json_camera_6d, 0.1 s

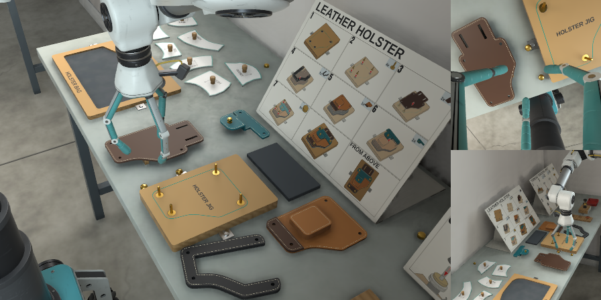R -153 -6 980, 2 75 66, -39 62 -69, 75, tips 0 -44 199, 38 22 199, -38 22 199. Base. Camera 704, 0 -76 -64
{"arm": {"position": [-0.153, -0.006, 0.980], "rotation": [0.923, 0.240, -0.302, -0.385, 0.617, -0.686], "gripper": 0.075, "thumb": [0.000, -0.044, 0.199], "index": [0.038, 0.022, 0.199], "middle": [-0.038, 0.022, 0.199]}, "base": [0.000, 0.000, 0.000]}

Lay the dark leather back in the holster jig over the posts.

{"arm": {"position": [-0.173, -0.036, 1.027], "rotation": [0.992, 0.076, -0.099, -0.125, 0.648, -0.752], "gripper": 0.105, "thumb": [0.000, -0.061, 0.199], "index": [0.054, 0.031, 0.199], "middle": [-0.054, 0.031, 0.199]}, "base": [0.000, 0.000, 0.000]}
